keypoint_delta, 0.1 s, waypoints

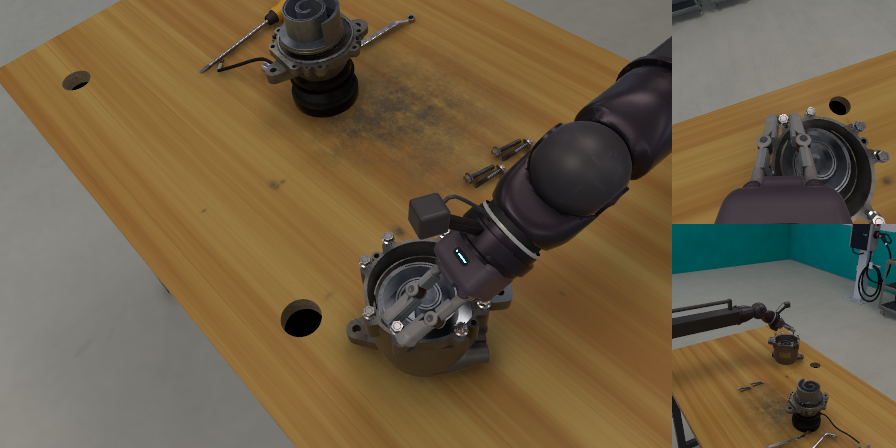R -3 492 240, -74 57 -36, -41 4 91, 11. Camera 628, -11 81 58, 99 13 0

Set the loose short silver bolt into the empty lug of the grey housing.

R501507500494501512504500491
